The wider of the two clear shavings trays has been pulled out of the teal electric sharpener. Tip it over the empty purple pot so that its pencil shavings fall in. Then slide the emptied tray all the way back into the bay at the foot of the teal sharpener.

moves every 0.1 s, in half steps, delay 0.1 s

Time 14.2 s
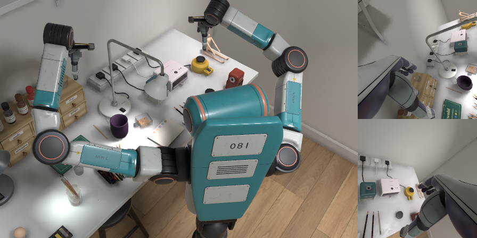C547 R532713559500600500489500599093t515490622i521603619m504605623r487605619l472601598e606696504 L420704498500600500511500401093t515510622i521397619m504395623r487394619l472399598e418704408

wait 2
Ri501500500r500493502l500498501
Ri502500500m501500500r500464501l501481507
Rm502500500r501442485l504457503
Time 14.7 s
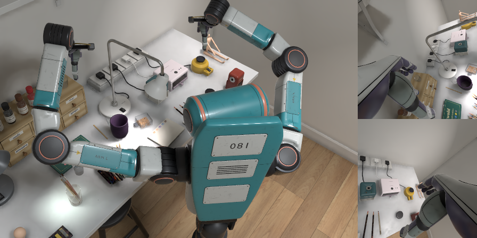C547 R533713559500600500489500599093t515490622i521603619m504605623r487604620l472601599e606696504 L420704498500600500511500401093t515510622i521397619m504395623r487394619l472398598e418704408

Rm502500500r503440464l509440482
Ri501500500r504463462l509453467
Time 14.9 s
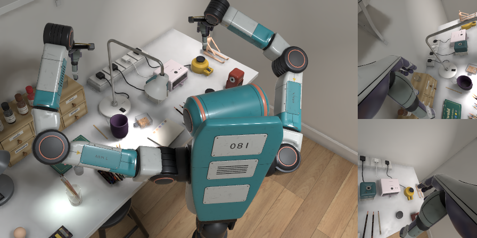C547 R533713559500600500489500599093t515490622i523603619m505605623r487569620l473580605e606696504 L420704498500600500511500401093t515510622i521397619m504395623r487394619l472399598e418704408

Rr503485473
Rr501497492l502495488
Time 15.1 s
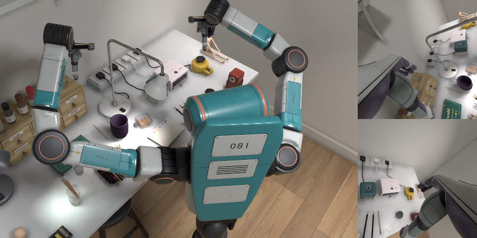C547 R533713559500600500489500599093t515490622i523603619m506605623r490535591l479539587e606696504 L420704498500600500511500401093t515510622i521397619m504395623r487394619l472399598e418704408

Rr500499494l502498494
R500504496502496499500t500504500i500497501m500496500
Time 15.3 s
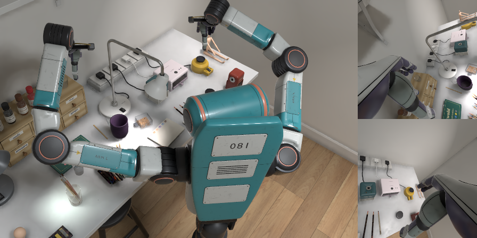C547 R533713559500600500489500599093t515490622i524603619m506605623r491532581l481533574e606696504 L420704498500600500511500401093t515510622i521397619m504395623r487394619l472399598e418704408

R500512491503492501500t500506501i500498500m500497500
R499526482504482500500t500521502i499491502m500489501r500499496l501500497 L502498499
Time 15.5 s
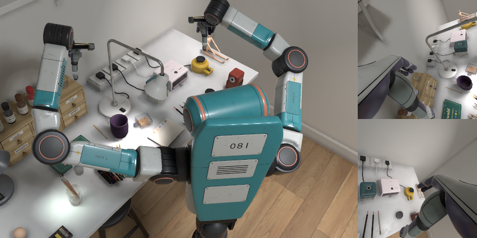C547 R532713559500600500488500599093t515491622i524603619m506604623r491531579l481532571e606697504 L420704498500600500511500401093t515510622i521397619m504395623r487394619l472398598e418704408

R497538474509472500500t500501500i500499500m500498500r500500499l501501500
R496554464513462499500t500497499i500500501
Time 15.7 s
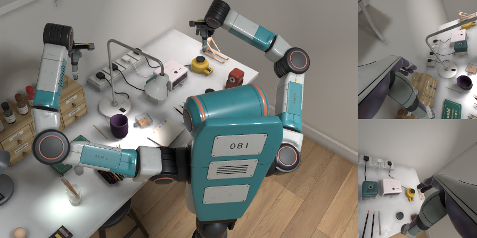C547 R532715558500600501485499599092t515495623i524601620m506602623r491531578l482532570e609698504 L420704498500600500511500401093t515510622i521397619m504395623r487394619l472399598e418704408

R493568456516454500500t500492498
R490578453516450500500l500500501
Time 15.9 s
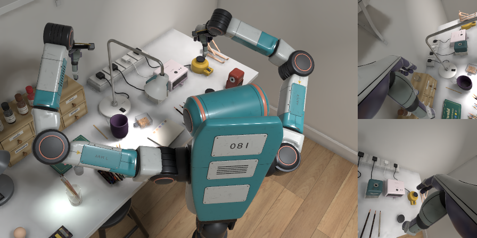C547 R532722554500600507469493595086t515498623i524599620m506599623r491531578l482532570e615702505 L420704498500600500511500401093t515510622i521397619m504395623r487394619l472399598e418704408

R486582451517450502500
R482586448520450503500t500499500 L499500498
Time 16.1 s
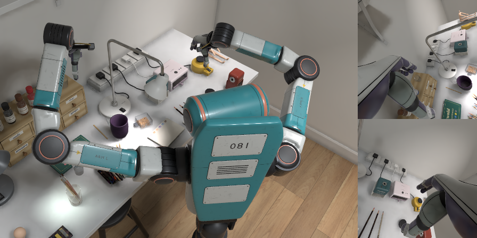C547 R530730549498599514452487587089t515496622i524599621m506600623r491531578l482532570e622709505 L420704498500600500511500401093t515510622i521397619m504395623r487394619l472399598e418704408

R480588447520452503500
R475592447517454502500
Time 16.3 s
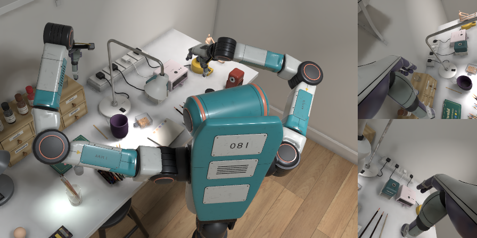C547 R528740544494598521436480574089t515495622i524599621m506600623r491531578l481532570e627715505 L420704498500600500511500401093t515510622i521397619m504395623r487394619l472399598e418704408

R472594447517458502500
R463596450520462503500 L501498497
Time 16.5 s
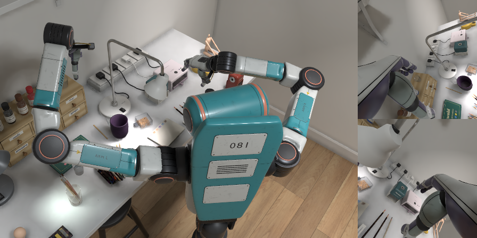C547 R525750538490596526424475561090t515495622i524599621m506600623r491531578l481532570e631723505 L420704498500600500510500401093t515510622i521397619m504395623r487394619l472399598e418704408

R450598452520468503500 L498500501
R439596456516476500500
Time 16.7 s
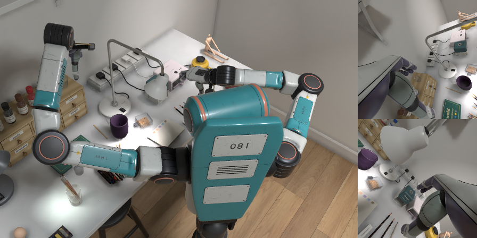C547 R523758534486594531418472551090t515495622i524599621m506600623r491531578l481532570e632730506 L420704497500600500510500401093t515510622i521397619m504395623r487394619l472399598e418705408

R432594460515486498500
R423588465516500496500
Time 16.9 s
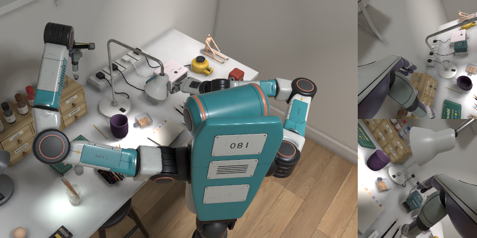C547 R515771529482591536413468537090t515495622i524599621m506600623r491531578l481532570e628737508 L420704498500600500511500401093t515510622i521397619m504395623r487394619l472398598e418705408

R414582473512512493500
R405572487508526491500
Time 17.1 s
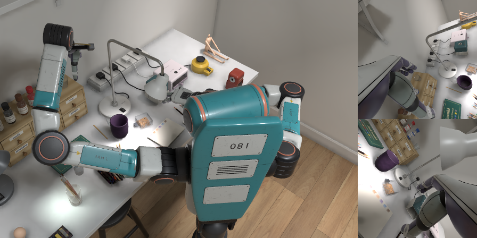C547 R506781525483589542412467534090t515495622i524599621m506600623r491531578l481532570e618745510 L420704497500600500511500401093t515510622i521397619m504395623r487394619l472399598e418705407

R401560496505538488500 L500500500
R402546500499546487500
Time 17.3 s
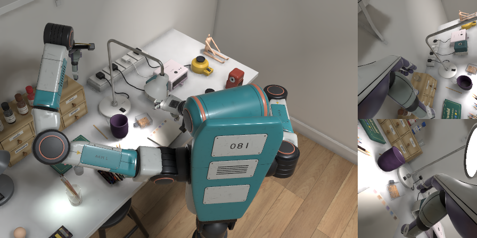C547 R496789523490589545414469540090t515495622i524599621m506600623r491531578l481532570e603752512 L420704498500600500511500401093t515510622i521397619m504395623r487394619l472399598e418704408

R404536508496550489500
R417528515494550490500
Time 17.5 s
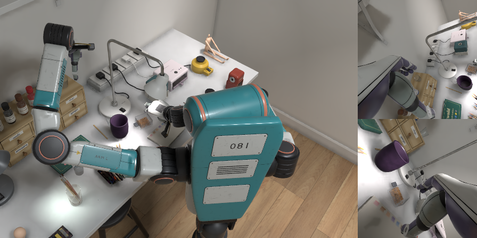C547 R486795523502589546420474554090t515495622i524599621m506600623r491531578l481532570e584755511 L420704497500600500511500401093t515510622i521397619m504395623r487394619l472399598e418704408

R432518518493546492500 L502498499
R452514516494538494500
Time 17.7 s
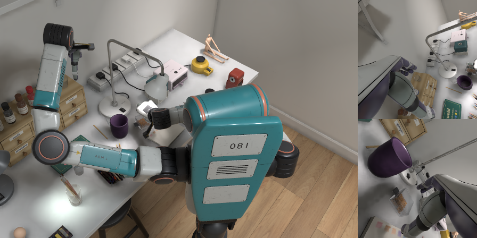C547 R476798525514590542431478569090t515495622i524599621m506600623r491531578l481532570e568756507 L420704498500600500511500401093t515510622i521397619m504395623r487394619l472399598e418704408

R470512512496526497500
R484508509497514499500
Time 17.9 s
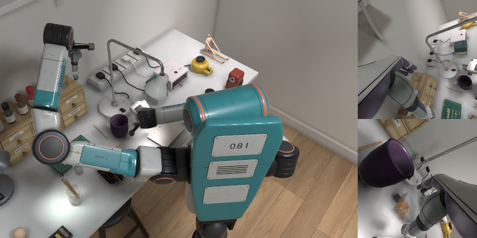C547 R471800527522590537441482579090t515495622i524599621m506600623r491531578l481532570e557757503 L420704497500600500511500401093t515510622i521397619m504395623r487394619l472399598e418704408

R496502505
hold
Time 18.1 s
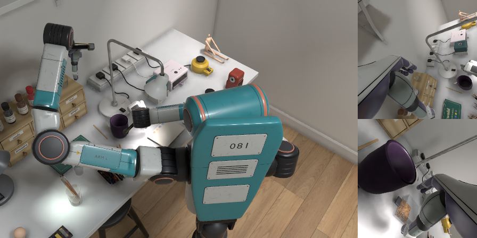C547 R469801527524591535446483582090t515495622i524599621m506600623r491531578l481532570e553757501 L420704497500600500511500401093t515510622i521397619m504395623r487394619l472399598e418704408

hold
hold
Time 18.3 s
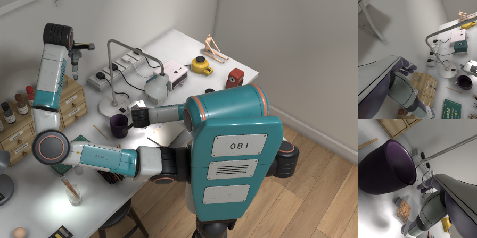C547 R469801528524591535446483583090t515495622i524599621m506600623r491531578l481532570e553757501 L420704497500600500511500401093t515510622i521397619m504395623r487394619l472399598e418704408

hold
R502510503t500502500i500498501m500498500
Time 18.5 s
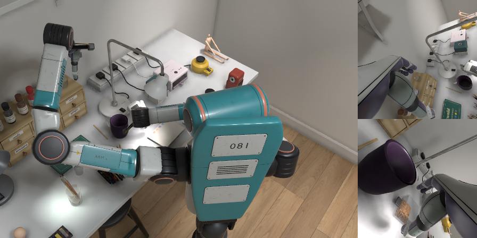C547 R469801528524591535446483583090t515495622i524599621m506600623r491531578l481532570e553757501 L420704497500600500511500401093t515510622i521397619m504395623r487394619l472399598e418704408

R503524505t500506500i500495501m500495500
R502530508t500509500i500492502m500491500
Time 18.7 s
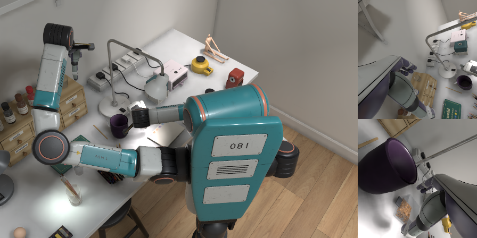C547 R469803528524591535446483583088t515496622i524598621m506599623r491531578l481532570e553757501 L420704497500600500511500401093t515510622i521397619m504395623r487394619l472399598e418704408

R502530508500502500500t500510500i500491502m500490500e503522494
R503528505t500511500i500491501m500489500
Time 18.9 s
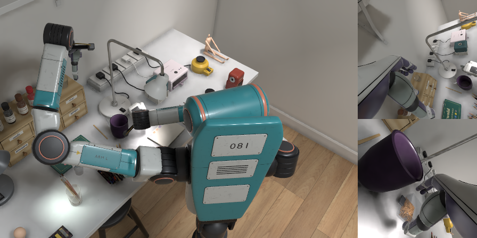C547 R469806529524591535446483583079t515500622i524594622m506595623r491531578l481532570e554759500 L420704497500600500511500401093t515510622i521397619m504395623r487394619l472399598e418704408

R502524503t500510500m500489500
R501512502t500508500i500495500m500495500
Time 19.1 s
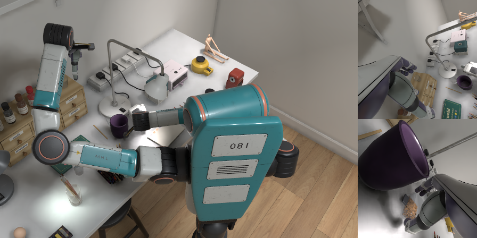C547 R470809529525591534447483583067t515507622i524588623m506588623r491531578l481532570e554761499 L420704497500600500511500401093t515510622i521397619m504395623r487394619l472399598e418704408

Rt500498500i500499500m500499500
Rt501505500i500496500m500496499r500499498l501500498
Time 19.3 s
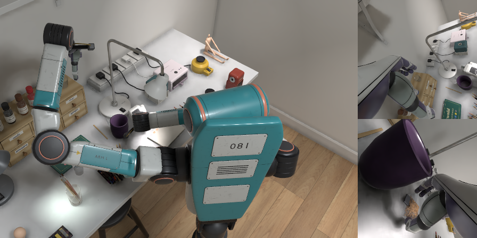C547 R470810530525591535447483583062t514509622i524586623m506586623r491531578l481532570e554762499 L420704497500600500511500401093t515510622i521397619m504395623r487394619l472399598e418704408

Rt502513499i500493501m500492499r500499496l502499496
Rt502516499i500492501m500491499r500499496
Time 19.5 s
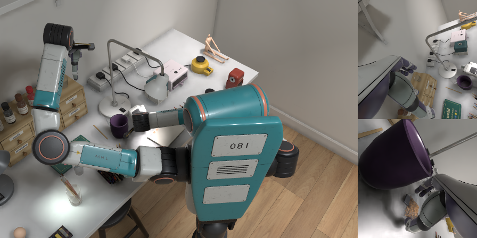C547 R470810530525591534447483583062t515509622i524585623m506585623r491531577l482532569e554762499 L420704497500600500511500401093t515510622i521397619m504395623r487394619l472399598e418704408

Rt502519498i499489500m500488499r500499496l502500496
Rr500499496l502500496
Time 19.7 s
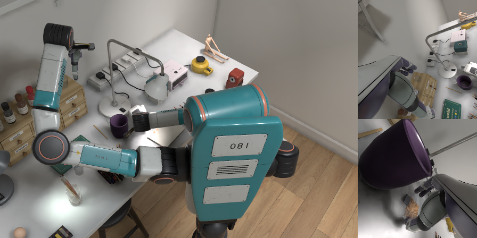C547 R470810530525591535447483583061t515509622i524585623m506585623r491530575l482531567e554762499 L420704497500600500511500401093t515510622i521397619m504395623r487394619l472399598e418704408

Rm500489498r500499496l501500496
R502500499t502519497r500499496l501499496
R505492497500492500500r500499496l500499496
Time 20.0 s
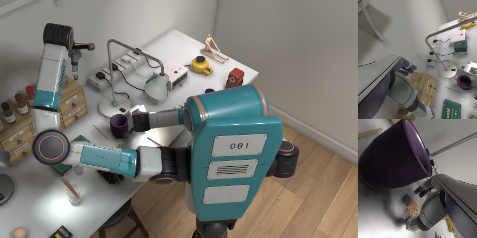C547 R470810530525591534447483583060t515509622i523583623m506583623r491529572l483531562e554762499 L420704497500600500511500401093t515510622i521397619m504395623r487394619l472399598e418704408

R512484493500484500500r500499496l500500496
R524482489501472502500r500499496
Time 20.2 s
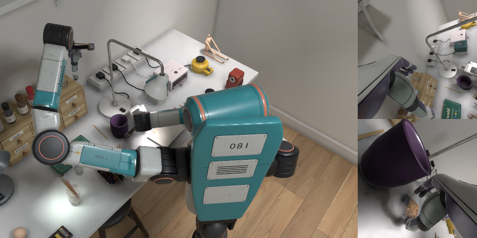C547 R470809529523591535444483581059t515509622i523583623m506583623r492529569l483530559e555761500 L420704497500600500511500401093t515510622i521397619m504395623r487394619l472399598e418704408

R531486485501462502500r500500496
R535492485500456500500
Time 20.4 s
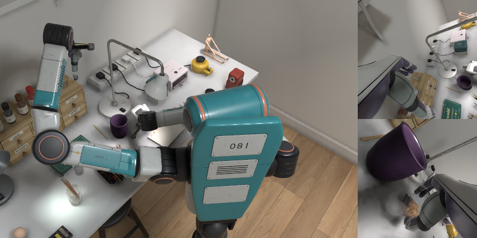C547 R472808528520591537437483576059t516509622i523583623m506583623r492528567l483531558e560760503 L420704497500600500511500401093t515510622i521397619m504395623r487394619l472399598e418704408

R534496483499452498500e584492531
R535498485500450500500r500500497l501500500e585492525
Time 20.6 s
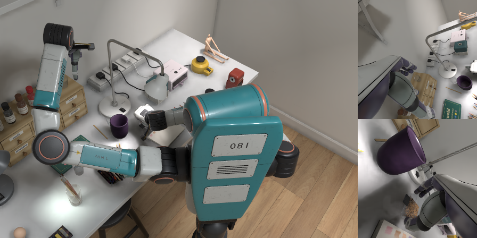C547 R476807526512590541423482561059t516509622i523583623m506583623r492528566l483531557e569759507 L420704498500600500511500401093t515510622i521397619m504395623r487394619l472399598e418704408

R534498490498450501500e585486521
R528498500497448499500
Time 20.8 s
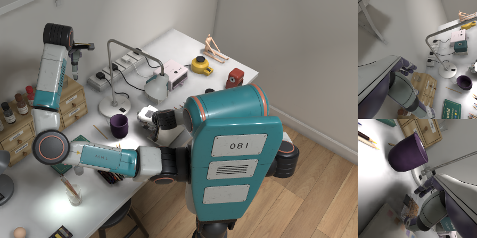C547 R479807525506590543415482549059t516509622i523583623m506583623r492528565l483531557e578758510 L420704497500600500511500401093t515510622i521397619m504395623r487394619l472399598e418705408

R520500512499448498500 L500500500
R510500526500456500500
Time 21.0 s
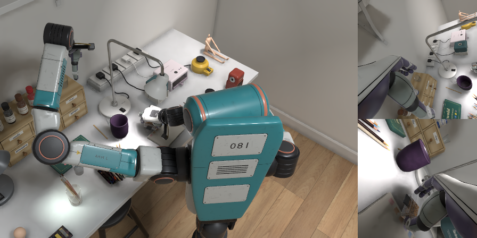C547 R482807525496591542405483527059t516509622i523583623m506583623r492528565l483531556e586756512 L420704498500600500511500401093t515510622i521397619m504395623r487394619l472399598e418704408

R499500539498462501500
R493504545498468501500
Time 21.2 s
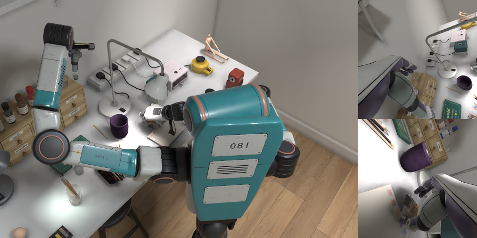C547 R483807528489591541402483512059t516509622i523583623m506583623r492528565l483531556e592752513 L420704498500600500511500401093t515510622i521397619m504395623r487394619l472399598e418704408

R491508544498474501500e487450505
R492512534501482502500e477450504
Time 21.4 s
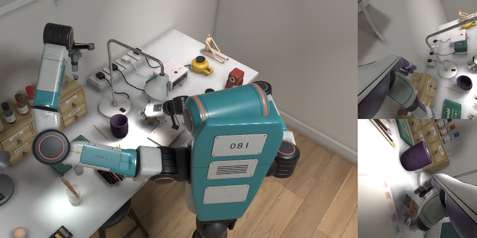C547 R482808532486591540401483503059t516509622i523583623m506583623r492528565l483531556e592748513 L420704498500600500511500401093t515510622i521397619m504395623r487394619l472399598e418704408

R495514524501490502500t500518498i500491500r500501498e478462501
R499512510
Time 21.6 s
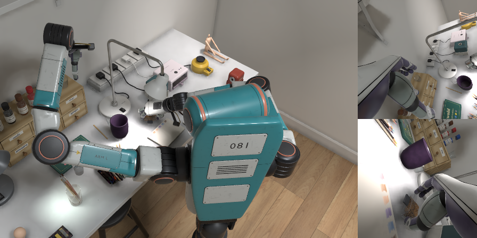C547 R481810537482590539402483494059t516509622i523583623m506583623r492528565l483531556e590742514 L420704498500600500511500401093t515510622i521397619m504395623r487394619l472399598e418704408

R499504503500498500500
hold
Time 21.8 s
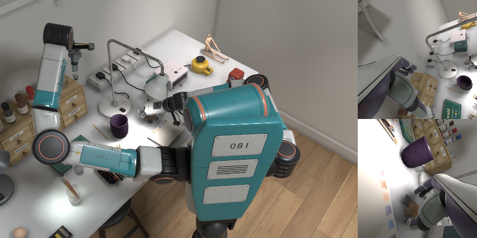C547 R480810537481591538402482494060t515509623i524583623m506583623r492529564l483531556e588740514 L420704498500600500511500401093t515510622i521397619m504395623r487394619l472399598e418704408

hold
hold
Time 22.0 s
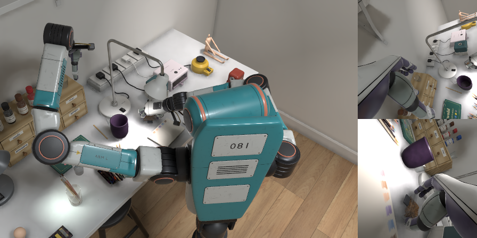C547 R480810537481591538402483493060t514509622i524583623m506583623r492529564l483531556e588739514 L420704498500600500511500401093t515510622i521397619m504395623r487394619l472399598e418704408

hold
hold
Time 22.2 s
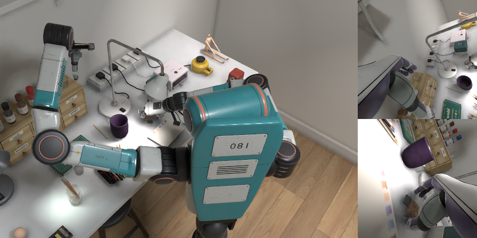C547 R480810537481591538402483493060t514509622i524583623m506583623r492529564l483531556e588739514 L420704498500600500511500401093t515510622i521397619m504395623r487394619l472398598e418704408

Rt502514498i500494500m499492499
Rt501505500i500498500m500497500r500500499
Rt500499500i500501500m500501500r500499500l501500500
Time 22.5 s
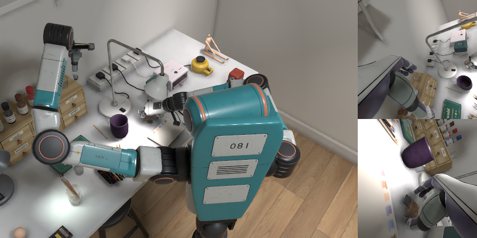C547 R480810537481591538402483493060t514509622i524583623m506584623r492529564l483531556e588739514 L420704498500600500511500401093t515510622i521397619m504395623r487394619l472399598e418704408

Rr499500500l499500500
Rt500499500r500500499l499500500
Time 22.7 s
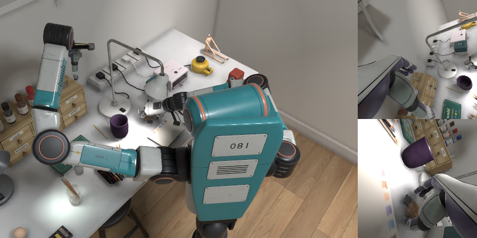C547 R480810537481591538402483493063t514508623i524585623m506585623r492528565l484531556e588739514 L420704498500600500511500401093t515510622i521397619m504395623r487394619l472399598e418704408

Rt500499500i500501500m500501500r500501500l500500501
Rt500497500i500502500m500503500l501500500
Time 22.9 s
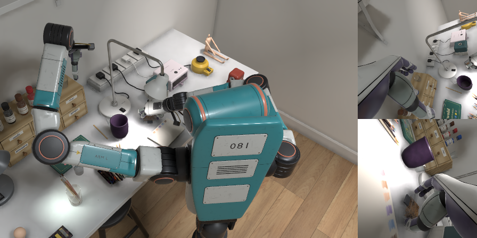C547 R480811537481591538402483493064t514507623i524585623m506585623r492529564l482531556e588739514 L420704498500600500511500401093t515510622i521397619m504395623r487394619l472399598e418704408

Rt501494499i500507499m500507500r500500503l501500504
Ri500508499m500507500r499501505l500500504
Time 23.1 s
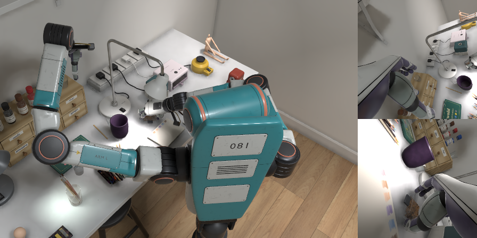C547 R480811537481591538402483493066t514506623i524586623m506586623r492529565l483531556e588740514 L420704498500600500511500401093t515510622i521397619m504395623r487394619l472399598e418704408

Rt501497500i500505500r499501506l500500509
Rl500500505
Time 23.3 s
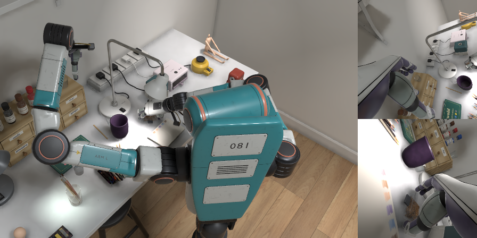C547 R480811537481591538402483493077t515501622i524593622m506592623r492529569l483531560e588740514 L420704498500600500511500401093t515510622i521397619m504395623r487394619l472399598e418704408

Rt500501500r500501503l500501508
Rr500501503
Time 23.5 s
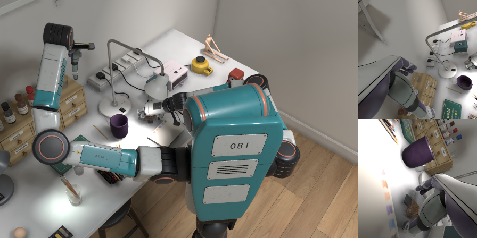C547 R480811537481591538402483493078t515501622i524593622m506593623r491530572l483531564e588740514 L420704498500600500511500401093t515510622i521397619m504395623r487394619l472399598e418704408

Rr500501503l500501505
R500500500502500499500r500501503
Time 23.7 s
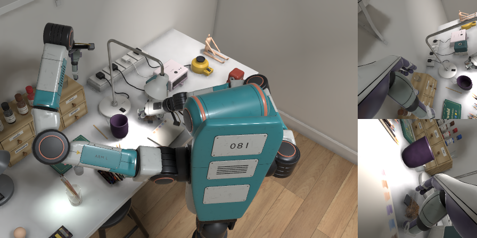C547 R480811537481591538402483493077t515502622i524593622m506593623r492531575l482531567e588740514 L420704498500600500511500401093t515510622i521397619m504395623r487394619l472399598e418704408

R501500497510502497500r500500502l500501502
R502500495520502495500l500501502
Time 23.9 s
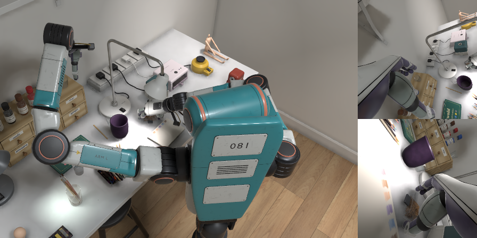C547 R481811538482590539402483493076t515502622i524593622m506593623r492532577l482532569e588740514 L420704498500600500511500401093t515510622i521397619m504395623r487394619l472399598e418704408

R502502495532504496500
R500502496538504495500
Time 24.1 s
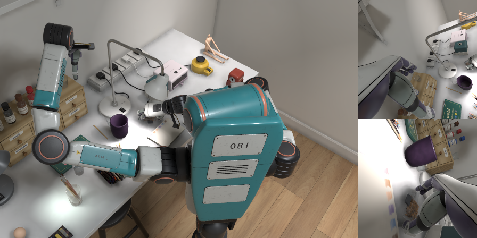C547 R481811537484586548401486493076t515502622i524593622m506593623r492531578l482532570e589743514 L420704498500600500511500401093t515510622i521397619m504395623r487394619l472399598e418704408

R500502496534504495500
R500500496526504497500
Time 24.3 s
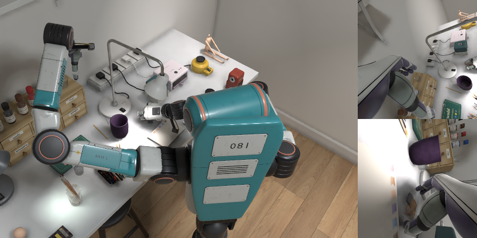C547 R481811537487579560401489492076t515502622i524593622m506593623r492531578l482532570e589748513 L420704498500600500511500401093t515510622i521397619m504395623r487394619l472398598e418704408

hold
hold
